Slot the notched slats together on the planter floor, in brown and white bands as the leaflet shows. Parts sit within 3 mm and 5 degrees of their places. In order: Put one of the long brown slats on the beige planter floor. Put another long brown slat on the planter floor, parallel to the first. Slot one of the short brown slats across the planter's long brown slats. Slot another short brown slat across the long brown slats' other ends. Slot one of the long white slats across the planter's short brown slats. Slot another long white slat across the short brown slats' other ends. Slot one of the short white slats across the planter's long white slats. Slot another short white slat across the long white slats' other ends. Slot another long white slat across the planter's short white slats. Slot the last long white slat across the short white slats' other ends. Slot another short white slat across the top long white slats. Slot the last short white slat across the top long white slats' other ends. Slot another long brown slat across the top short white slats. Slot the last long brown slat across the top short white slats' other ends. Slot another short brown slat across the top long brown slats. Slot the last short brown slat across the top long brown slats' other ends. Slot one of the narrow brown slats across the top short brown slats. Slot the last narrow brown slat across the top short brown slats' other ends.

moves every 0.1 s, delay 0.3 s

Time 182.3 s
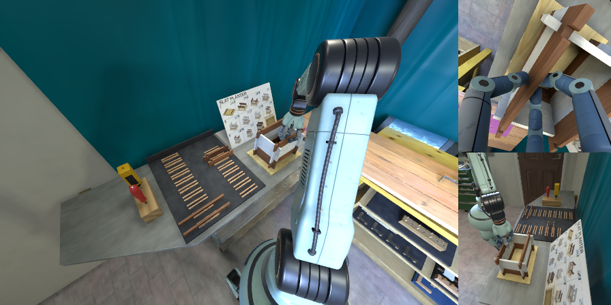C547 R572628391502600500440501580023t500480645i516510645m484510645e550526315 E464547

R479476500
R465487500
R455496500
R451503500
R450508501
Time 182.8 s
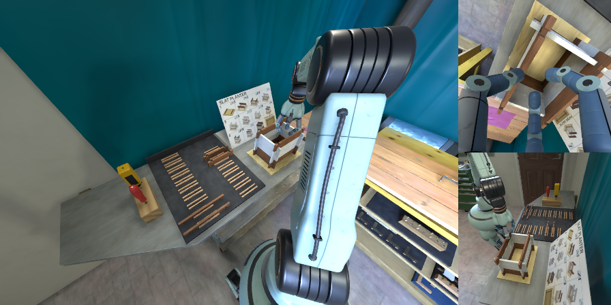C547 R563614391502600500440501580032t500476647i521512647m479512646e546522310 E464547

R451512501500499501500
R450514500
R452515500500500501500
R452517500
R453519501
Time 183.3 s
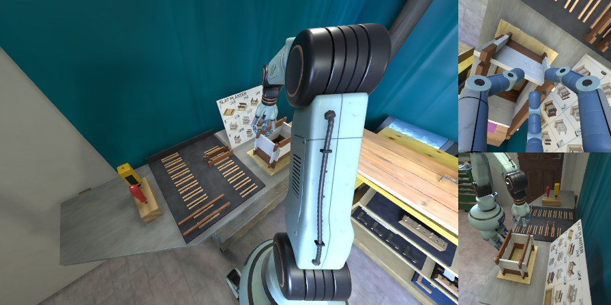C547 R536619391502600500439501579032t500476647i521512647m479512646e536522310 E464547

R454521501
R455523501
R456525501
R457529500
R460532500500500502500
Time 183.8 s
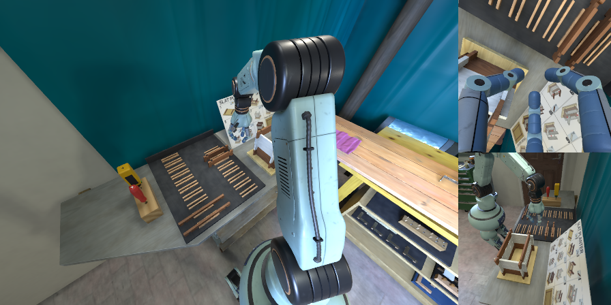C547 R510630390502600500439501580032t500476647i521512647m479512646e527527315 E464547

R467534501
R475535501
R485529500
R494520500
R500511500
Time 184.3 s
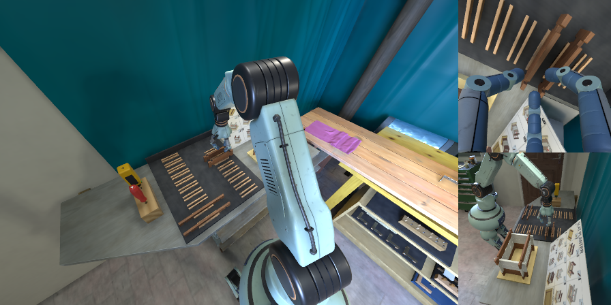C547 R490648390501600500439501580032t500476647i521512647m479512646e516537323 E464547

hold
hold
R500504500
R500510500
R500517500
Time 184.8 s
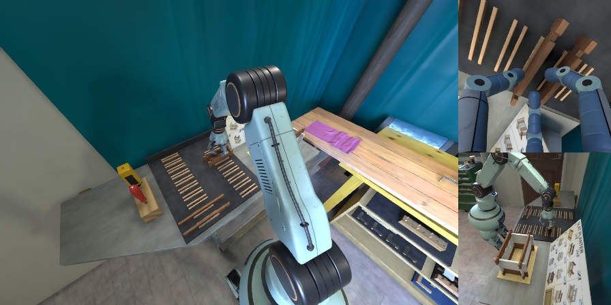C547 R488654390501600500439500580032t500476647i521512647m479512646e515540325 E464547

R500521500t500504500i496498500m503498501
R500519499
R500512500t500503499i496498499m503499499
R500506500t500510496i488493494m512493494
R500502500t500501500i500499500m501499500
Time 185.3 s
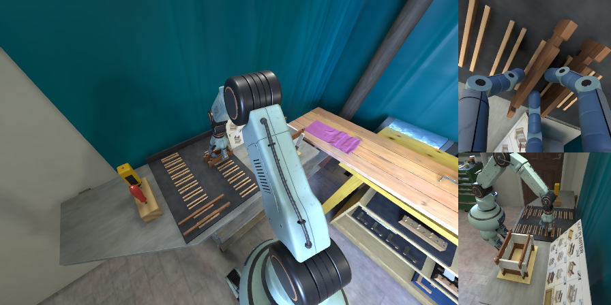C547 R488662390500600500439500580027t500479647i518511647m481511647e514544328 E464547

Rt500498501i502501501
Rm500500503
hold
Rm505498500
Rm502499499
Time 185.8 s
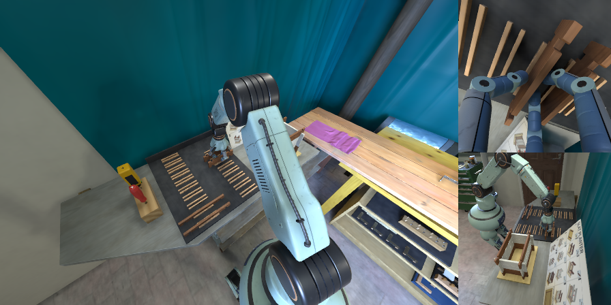C547 R488664390500600500439500580021t500481646i516509646m484509647e513544328 E464547

Rt500512495i486492493m515491491
Rt500504501i497498501m503498500
Rt500498501i499499501
Rt500496501i501500503m494502503
Rt500505498i496498498m504496497
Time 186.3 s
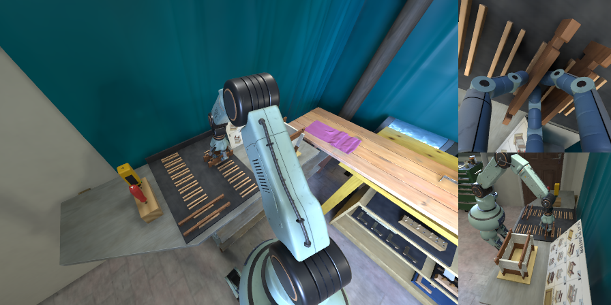C547 R488664390500600500439500580008t500484646i510506644m494505644e513544328 E464547

Rt500519491i481489487m519488486
Rt500528484i471483475m531482473
Rt500529481i472482473m530481471
Rt500528482i473483474
Rt500527483i473483475m528481473
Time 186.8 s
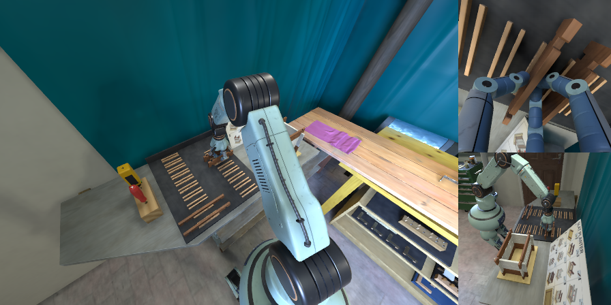C547 R488664390500600500439500580003t500486645i506505643m496505644e513544328 E464547

Rt500526483m527481473
Ri474483476
Rm527481474
R500496500t500525484
R500490500
R502480500500501500500i474483477
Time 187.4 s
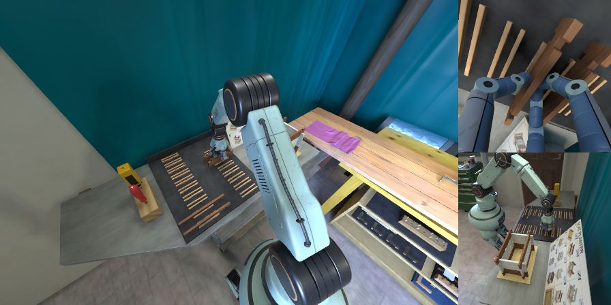C547 R488664390500600500439500580003t500486645i506505643m496505644e513544328 E464547

R505467499500503500500m526482475
R510457499500508500500
R518453499500515500500i474484477
R525455500500518500500
R532458501499519500500
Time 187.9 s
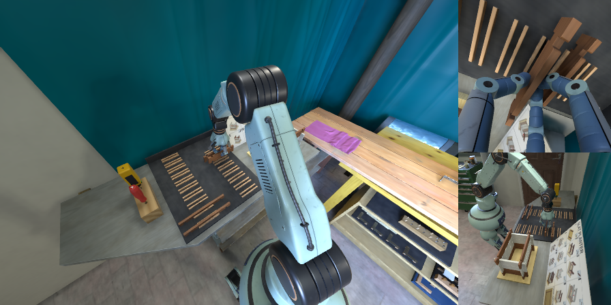C547 R490650390500600500445500583003t500486645i506505643m497505644e517537323 E464547

R536461502499519500500
R540464503500519500500
R543468504500519499500
R545471506499520499500
R546474508499520500500
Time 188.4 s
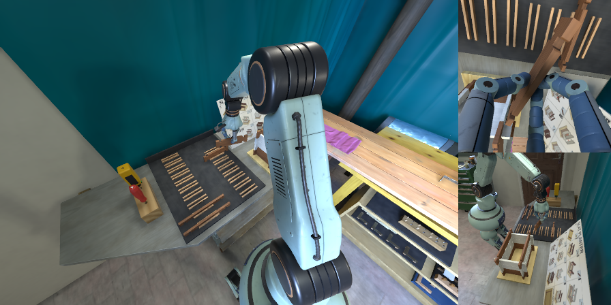C547 R508627391500600500477499597003t500486645i506505643m497505644e527526314 E464547

R548477510500519500500
R549479511500519499500
R549481512500519499500
R548485514500519499500
R550487516500519499500
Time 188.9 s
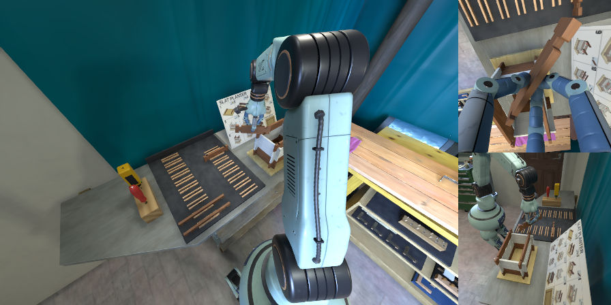C547 R534613396500600500515500599003t500486645i506505643m497505644e537524312 E464547

R550489518500519500500
R549491520500519500500
R549494521500519499500
R548498522500519499500
R545503523500519500500
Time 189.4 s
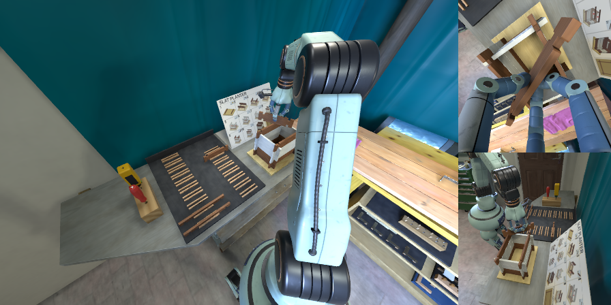C547 R561606406500600500549500587003t500486645i506505643m497505643e547530321 E464547

R542509524500518500500
R533514520501515499500
R518516512501510499500
R506511505501505499500
hold
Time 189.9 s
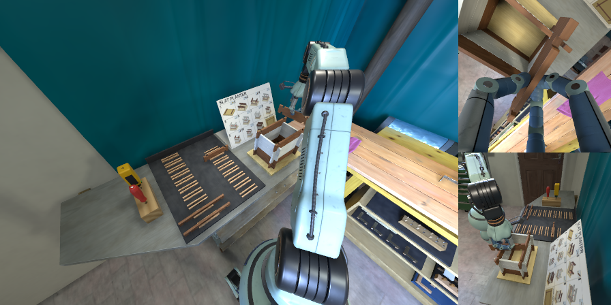C547 R585609418500600499576501565003t500487645i506505643m497505643e560546334 E464547

R500501500500500500500
hold
Ri475484477
R500502500500501500500
R500506499499504500500
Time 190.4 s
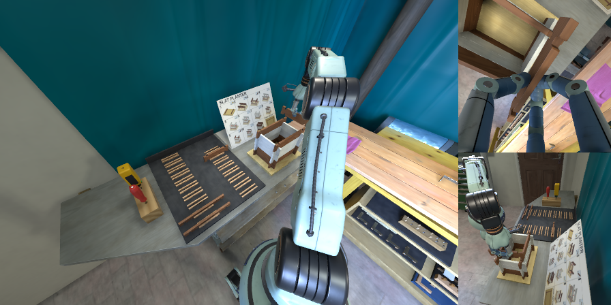C547 R586612419500600500579500562003t500487645i506505643m497505643e561548336 E464547

R500509499498505500500
R500510500
R500507500
R500503500
hold
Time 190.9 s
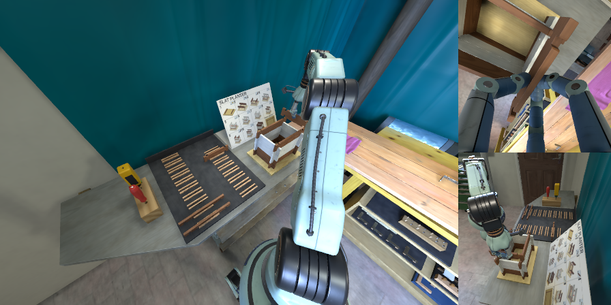C547 R586615419500600498582501558003t500486645i506505643m497505643e562549336 E464547

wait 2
R500501500
R500503500
R500505500
R500505500
R500505500
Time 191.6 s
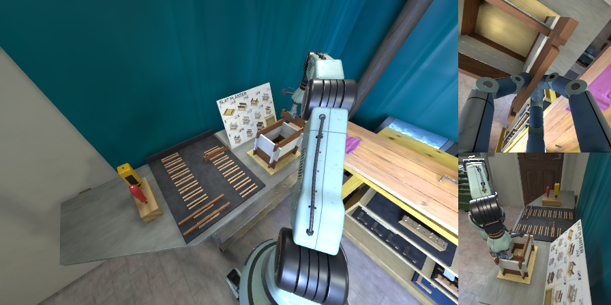C547 R587617419500600498582501558003t500486645i506505643m497505643e562549337 E464547

R500505500
R500504500
R500505500
R500505500
R500505500
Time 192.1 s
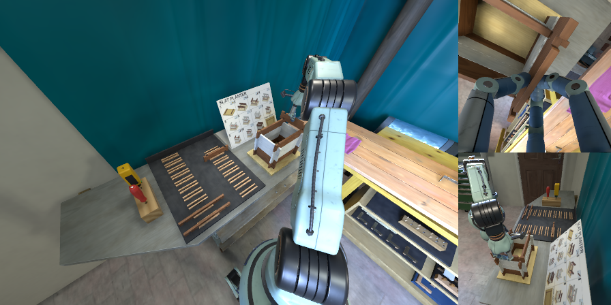C547 R587619419500600498582501558003t500486645i506505643m497505643e562549337 E464547

R500505500500501500500
R500505500
R500505500
R500504500
hold
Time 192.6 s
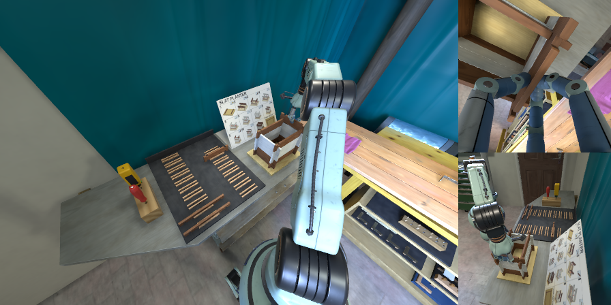C547 R586622419500600498582501557003t500486645i506505643m497505643e562550337 E464547

Ri474484477
hold
hold
R500500500
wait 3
Rt500516492i483489488m517488487
R500501500t500503499i497498498m503498498
Rt500498500i502501500m498501500
Rt500497500i504502500m496502500
Rt500497500m496501500
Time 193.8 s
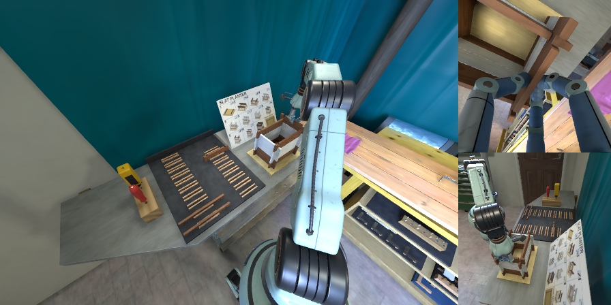C547 R586623419500600498582501557004t500486646i507505644m496506644e562550337 E464547

R500501500
Rm499500500
Rt500502499
hold
Ri499500500m501500500
hold
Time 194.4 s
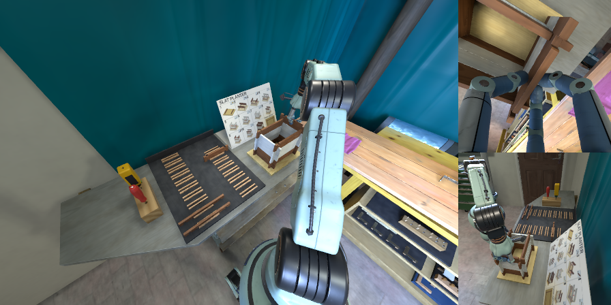C547 R586623419500600498582501557012t500482646i511507644m492508644e562550337 E464547

hold
R500493500t500495501i506503501m491504501
R500484500500499500500t500494501i509504502m489504502
R500471499500496500500t500494501i509504502m489504502
R497461499500493500500i506502502
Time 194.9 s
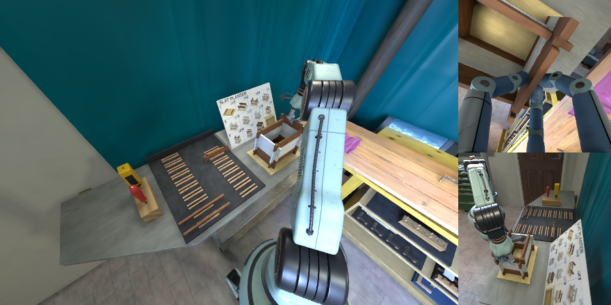C547 R586623419500600498582501557011t500483645i510508644m493508644e562550337 E464547

R487460498500489500500t500498501m496501501
R475467496499485500500i502501501
R462479494499483500500
R453492492500482501500m499500500
R449503491500481501500
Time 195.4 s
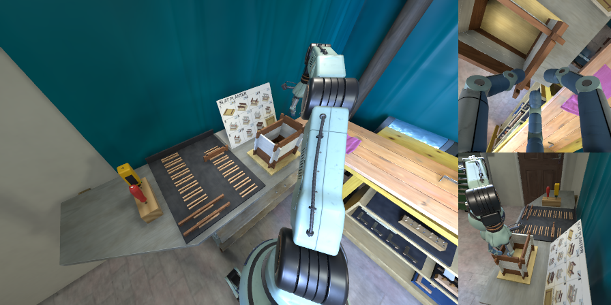C547 R583605418500600498574501568031t500476647i520512646m480512646e559546335 E464547

R450510491500482500500
R451515492500482500500
R452518492500482501500
R453520492500482501500
R453521492500482501500
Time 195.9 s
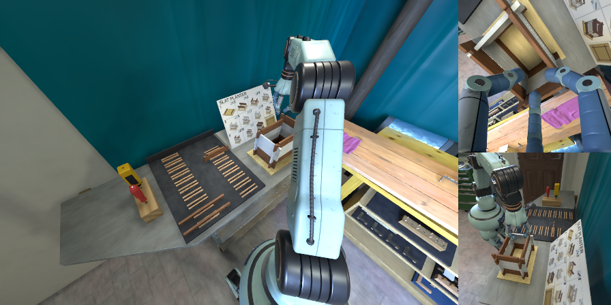C547 R557604413501600498546501589032t500476647i521512647m479512646e545536327 E464547

R454522493500482501500
R455524493500482501500
R456525493500482500500
R455525492501482500500
R456526492501482501500
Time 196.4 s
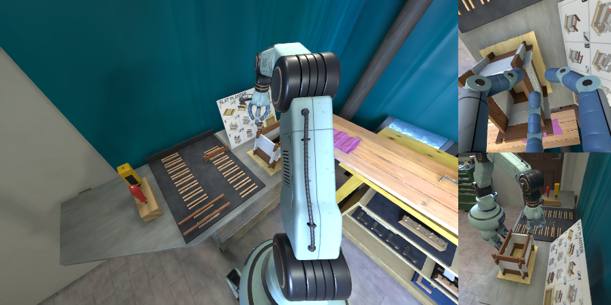C547 R530616409501600498512502599032t500476647i521512647m479512646e534534325 E464547

R456527493500482501500
R457529494500482501500
R458529494500482501500
R458530493500482501500
R459530493501482501500
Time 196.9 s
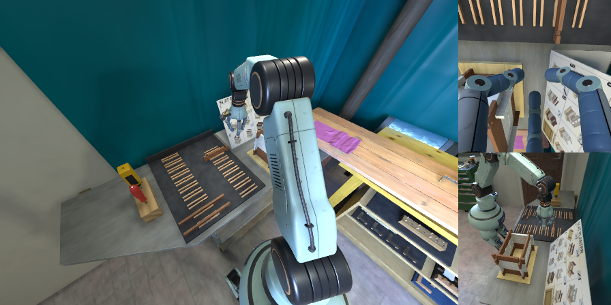C547 R506631404501600499477501597032t500476647i521512647m479512646e524537326 E464547

R464530494501483501500
R471529495500485500500
R482523497500489500500
R493515499500494501500
R498508499
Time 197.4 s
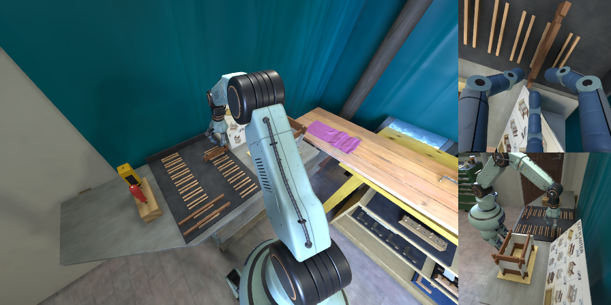C547 R484648400501600500446501584032t500476647i521512647m479512646e513546329 E464547

hold
hold
hold
R500504501
R500510501
R500518501
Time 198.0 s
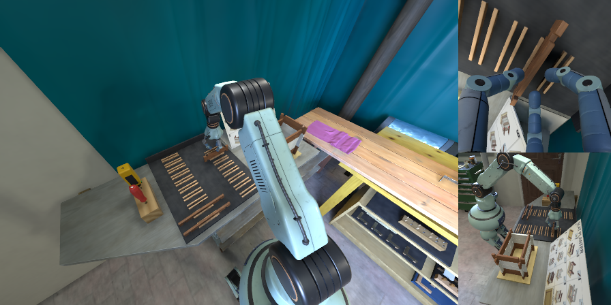C547 R481654399500600499439501579032t500476647i521512647m479512646e512548330 E464547

R500522500t500504500i496498500m504498500
R500518500t500508497i492495496m508495496
R500513500t500503500i497498500m503498500
R500506500501500500500t500508497i491495496m509495496
Rt500498501i503501502m497501502
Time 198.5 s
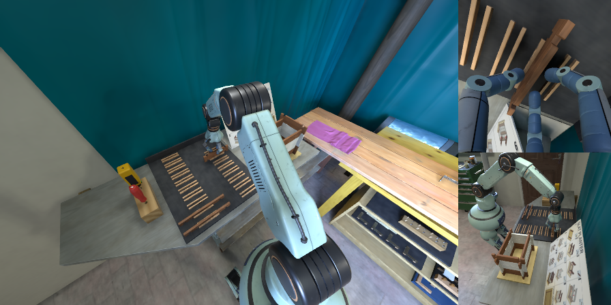C547 R481662400500600499439501580028t500478647i519511647m481511646e510552333 E464547

Rt500498501i502501502m498501502
Ri500500502m500500502
hold
Ri496498500m504498500
Ri496498500m504498500
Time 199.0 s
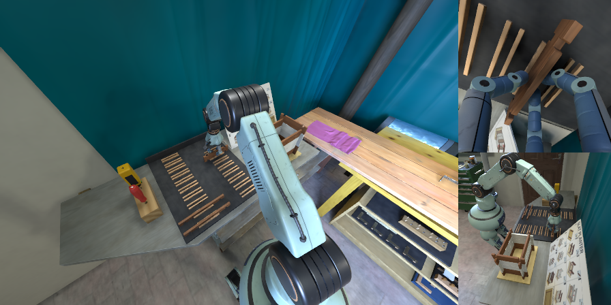C547 R481664400500600500439500580022t500481646i516509646m484509646e510552333 E464547

Ri496498500m504498500
Rt500507497i493496496m507496496
Rt500519491i479488485m521488485
Rt500502501i500500501m500500501
Rt500508496i491493495m508493495
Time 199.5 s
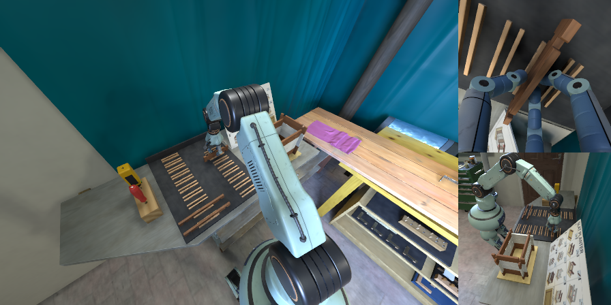C547 R481664400500600500439500580014t500481647i511506647m489506646e510552333 E464547

Rt500519488i478486482m522486482
Rt500527482i470482471m530482472
Rt500525484i473483474m528483474
Rt500525484i471482473m529482473
Rt500526483i471482472m529482472
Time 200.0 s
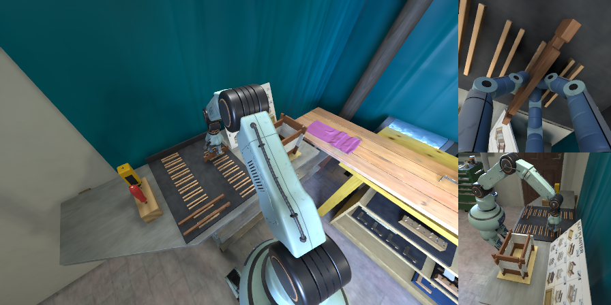C547 R481664400500600500439500580003t500485645i505504644m495504644e510552333 E464547

hold
R500499500
R500494500
R501487500
R504476499500502500500
R507467499500505500500
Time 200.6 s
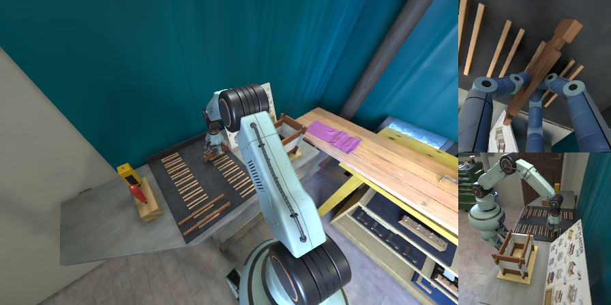C547 R481663400500600500439500580002t500486645i505504644m495504644e510552333 E464547

R512464498500511500500
R516466498499516500500
R520469498499518500500
R523471497500519500500
R525473496500519499500
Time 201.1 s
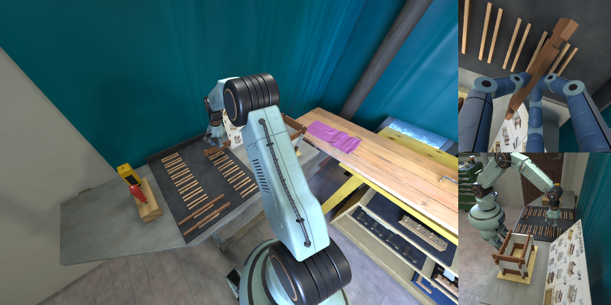C547 R486646399500600500452500588002t500486645i505504644m495504643e515543328 E464547

R526474496499519499500
R528476497500519500500
R529476496500519500500
R530477496500519500500
R529479496500518500500
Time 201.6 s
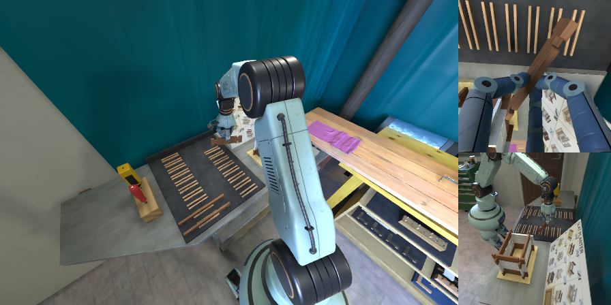C547 R500631398500600500487500599002t500486645i505504644m495504643e523533321 E464547

R531480496499519500500
R531481496499519500500
R532481496500519500500
R533483496500518499500
R534484495500519499500
